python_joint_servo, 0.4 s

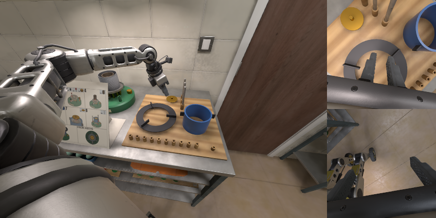R joints 137 103 -114 134 -81 112 -145, 250 -379 214, 0 0 -100, 0 -100 0, 110. L joints 96 63 -95 94 -87 67 -2, 526 304 169, 32 -21 -93, -55 -84 0, 22. Torso joints 458. Base. Head 33 41. Camera 111 46 479, 63 41 -66, 54 -84 0
right.servo_j([2.394, 1.799, -1.996, 2.346, -1.417, 1.962, -2.525])
right.gripper.move(0.110)
left.servo_j([1.668, 1.098, -1.665, 1.639, -1.511, 1.172, -0.042])
left.gripper.move(0.022)
torso.move(0.458)
base.move(0.000, 0.000, 0.000)
head.move(0.576, 0.717)

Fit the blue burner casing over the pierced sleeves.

left.servo_j([1.620, 1.010, -1.646, 1.638, -1.448, 1.182, -0.282])
